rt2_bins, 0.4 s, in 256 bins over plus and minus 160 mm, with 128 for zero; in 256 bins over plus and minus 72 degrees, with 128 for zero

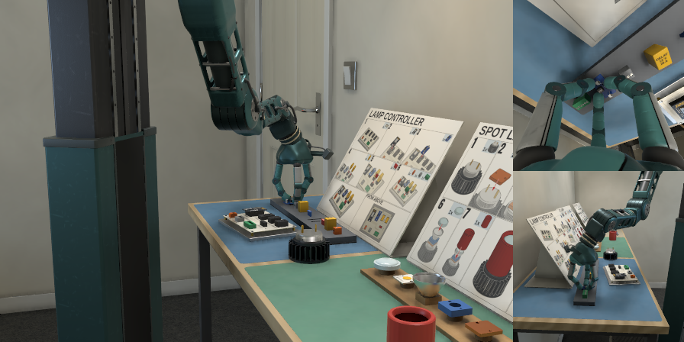R 135 502 33, 0 0 -100, -59 -81 0, 18, tips 0 -15 151, 16 9 152, -16 9 152. Base. Camera 508 -1041 378, -29 94 -17, 96 29 -1

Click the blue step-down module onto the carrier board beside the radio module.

0 128 128 132 128 128 128 250 128 129 127 127 128 127 129 127 127 128 128 128
